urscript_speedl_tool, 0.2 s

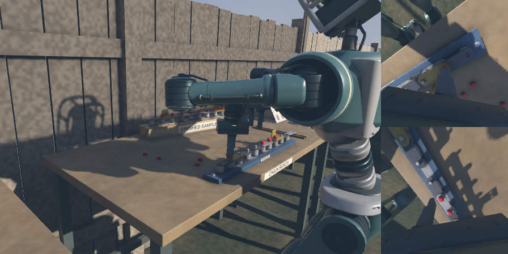R 288 275 1141, 1 100 0, -53 0 85, 40. L 159 336 955, 0 100 1, -100 0 -4, 0. Base. Camera 417, 1 25 97, 100 -3 0

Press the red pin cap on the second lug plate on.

speedl(in_tool([0.155, 0.043, 0.020, 0.00, 0.00, 0.32]), a=5) # right
rq_move(162) # right
speedl(in_tool([0.022, 0.031, -0.089, -0.01, 0.01, -0.24]), a=5) # left
rq_move(255) # left
set_base([0.000, 0.000, 0.00])
